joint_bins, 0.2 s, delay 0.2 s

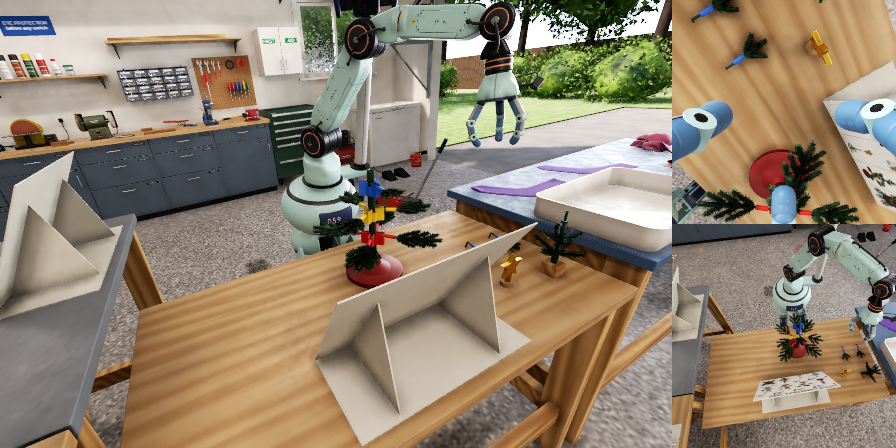R joints -26 23 67 -8 74 87, 525 232 368, 13 0 -99, 49 -87 6, 73, tips 0 -44 146, 39 22 147, -38 22 147. Torso joints 212. Base. Camera 1040 -469 537, -82 38 -43, 45 89 -8

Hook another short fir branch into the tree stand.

128 128 128 128 128 128 132 128 128 128 128 128 128 128 128 128 128 128 140 128
